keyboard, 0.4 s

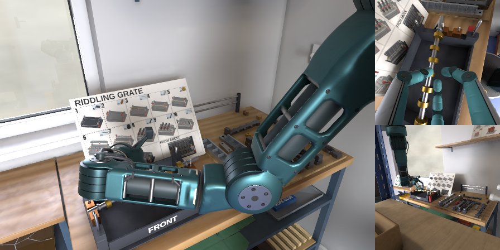R -110 441 536, 32 79 53, 34 42 -84, 21, tips 0 -19 152, 16 9 153, -16 10 152. Base. Camera 562, -1 46 89, 100 1 0

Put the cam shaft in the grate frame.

> d21 r2 w14 i11 q11 j11 z12 thumb 0 -2 0 index 1 1 0 middle -1 1 0
